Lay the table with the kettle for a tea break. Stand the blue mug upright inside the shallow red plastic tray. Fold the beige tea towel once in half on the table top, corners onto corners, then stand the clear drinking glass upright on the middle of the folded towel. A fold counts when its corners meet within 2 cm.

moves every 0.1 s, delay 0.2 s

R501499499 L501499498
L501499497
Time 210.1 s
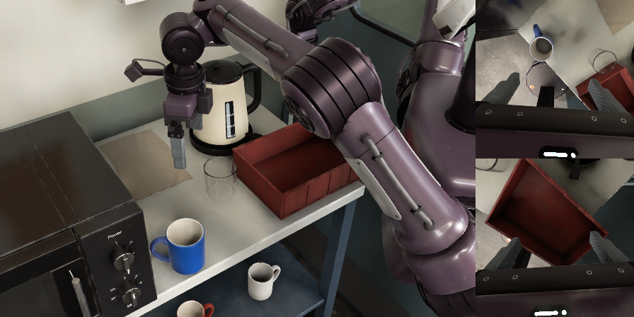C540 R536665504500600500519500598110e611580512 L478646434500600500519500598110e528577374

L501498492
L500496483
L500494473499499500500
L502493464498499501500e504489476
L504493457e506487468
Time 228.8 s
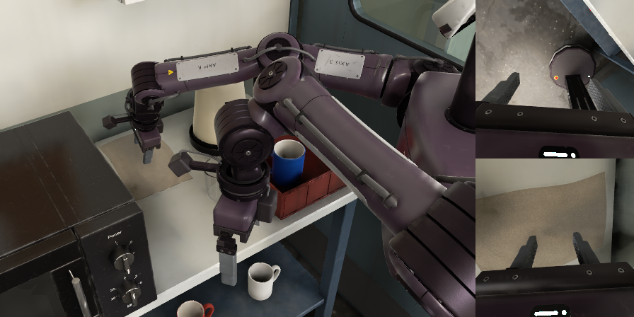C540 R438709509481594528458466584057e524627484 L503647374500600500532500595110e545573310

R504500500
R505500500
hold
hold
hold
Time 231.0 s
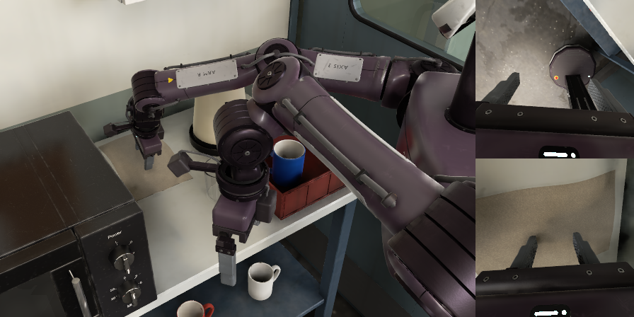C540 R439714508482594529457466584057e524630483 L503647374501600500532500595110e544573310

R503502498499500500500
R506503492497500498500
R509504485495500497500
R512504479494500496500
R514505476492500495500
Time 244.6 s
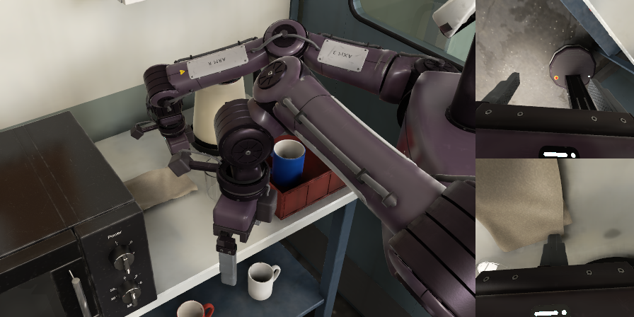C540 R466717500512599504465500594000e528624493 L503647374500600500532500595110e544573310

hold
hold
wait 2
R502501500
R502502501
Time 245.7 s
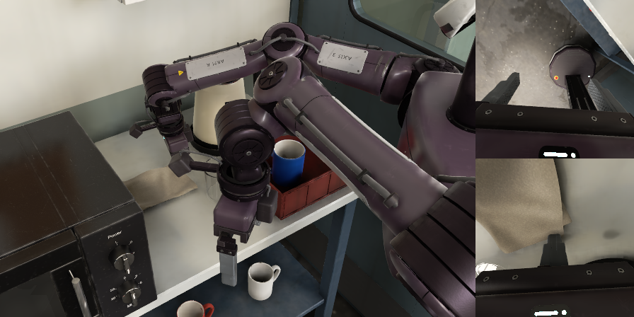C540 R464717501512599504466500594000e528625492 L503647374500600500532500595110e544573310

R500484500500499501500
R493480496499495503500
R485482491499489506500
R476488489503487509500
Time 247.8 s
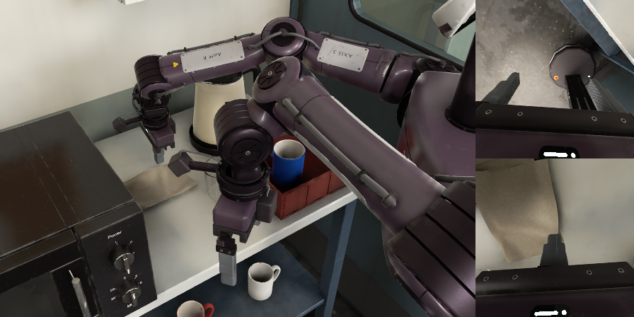C540 R451708498496599510451489586000e527621489 L503647374501600500532500595110e544573310

R499499499501516505500
R499499500501517505509
R499499500500517505500
R499500500500517506508
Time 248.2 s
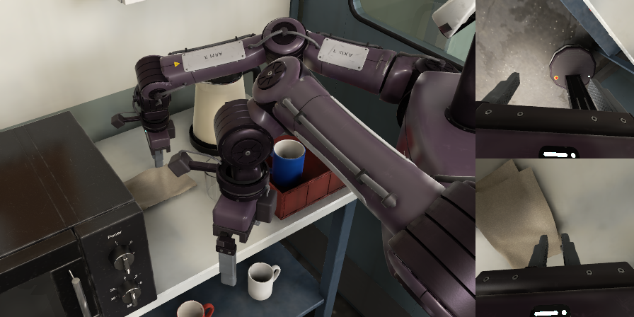C540 R450709498493599513472486595021e527622490 L503647374501600500532500595110e544573310

R499500500500517506500
R499500500500517505509
R498500500500517505500
R498499499500517506508e500502500
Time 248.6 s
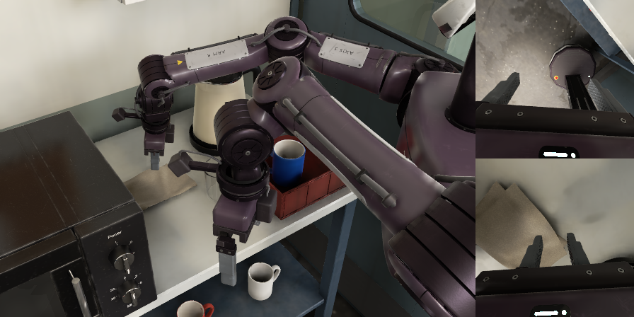C540 R448709498488598516499484599038e529623493 L503647374501600500532500595110e544573310

R499499499500517506500
R499499499499516506509
R499500500499516506500
R499500500499517507509
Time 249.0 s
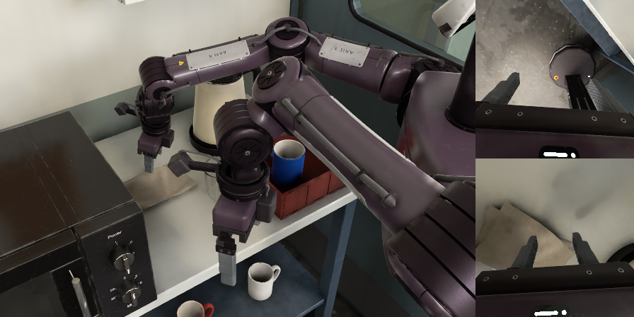C540 R447709498485597519527485595055e529624494 L503647374501600500532500595110e544573310

R498500499499517507500
R498499500499516506507
R499499500498515506500
R499499500498514506504
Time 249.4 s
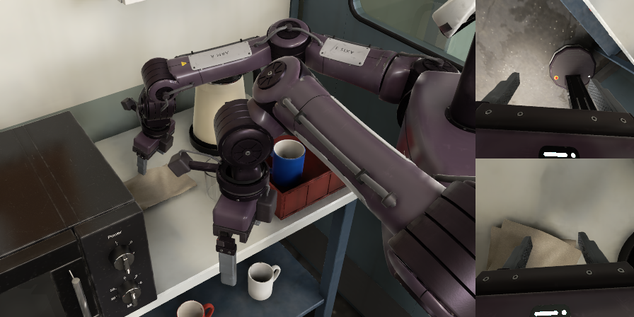C540 R445709498480595522552491585073e530625496 L503647374501600500532500595110e544573310

R499500500499511505500
R500500500499508504500e499500498
hold
hold
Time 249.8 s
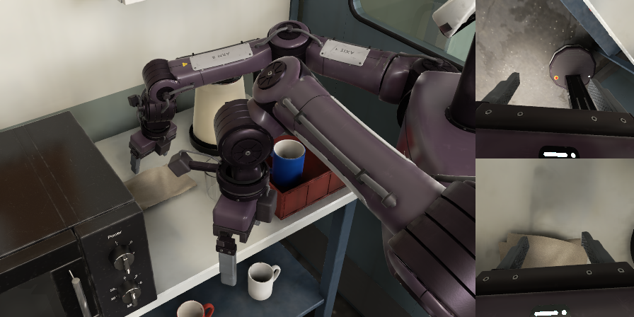C540 R444709498477594525570499571084e530626497 L503647374501600500532500595110e544573310

R502499499500500500500
hold
R501499500500500500497
R501501500500502500500
R501504501500504500500
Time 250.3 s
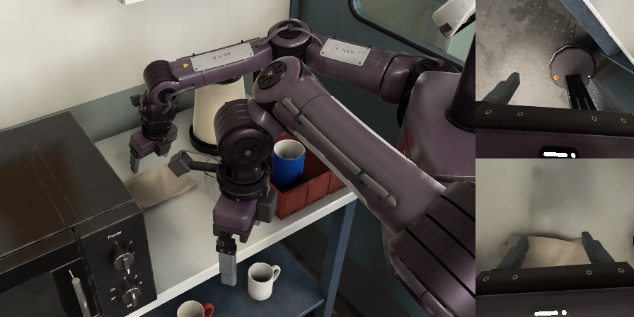C540 R444709498476594525572500570084e531626497 L503647374501600500532500595110e544573310

R501505501500505500500
R501504501500505500500
R501504501500505500500
R501504501500505501500
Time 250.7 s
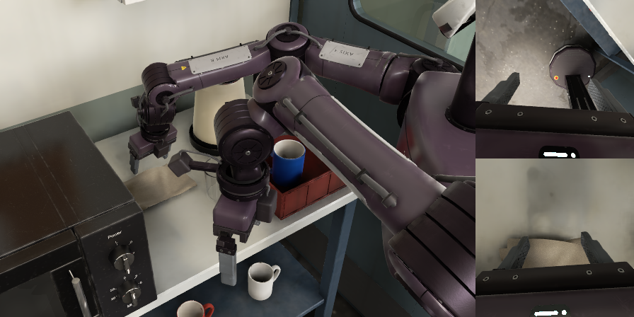C540 R444711499478594526575500566081e529627496 L503647374500600500532500595110e544573310

R502505501500505501500
R502505501500505500500
R501504501500505500500
R501504500
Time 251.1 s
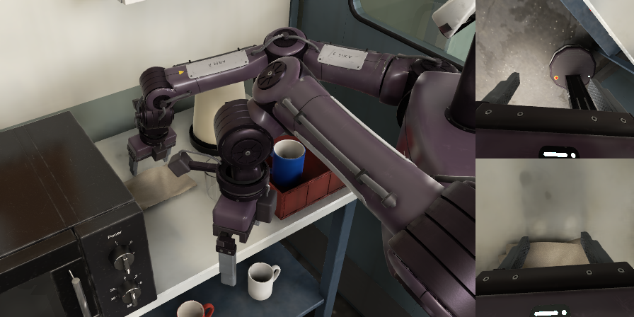C540 R444714499480594528581500559081e528630493 L503647374501600500532500595110e544573310

R502505500
R502505500
R502505500
R502499500
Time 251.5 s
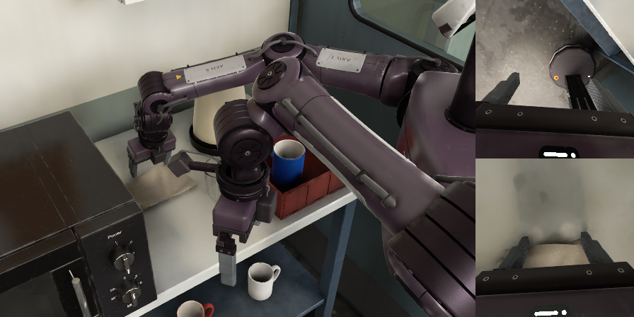C540 R443716499481594528583500556081e527631492 L503647374501600500532500595110e544573310

hold
hold
hold
hold
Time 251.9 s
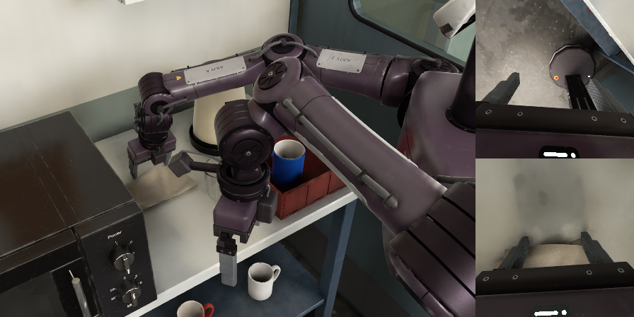C540 R443716499481594528583500556081e527631491 L503648374501600500532500595110e544573310

hold
R502502500
R502503500
R502503500
hold
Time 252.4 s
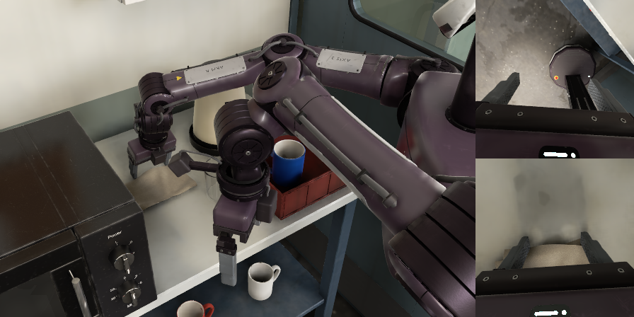C540 R444716499481594529583500556081e527631491 L503647374500600500532500595110e544573310

hold
R502498500
R502493500499499500500
R502492498499493502500
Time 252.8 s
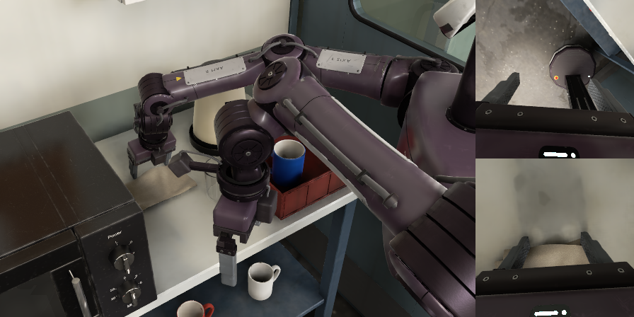C540 R444716499481594529583499556081e527631491 L503647373500600500532500595110e544573310

R504494495498487503500
R504500497498491502500
R502505499
R501507499
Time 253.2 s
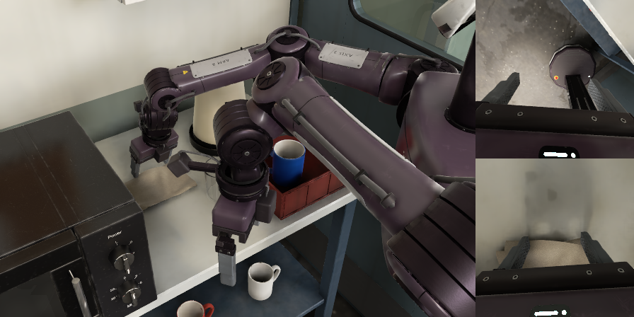C540 R444714498476594524575503566081e530629497 L503647374501600500532500595110e544573310

R501505499
hold
hold
R502503500
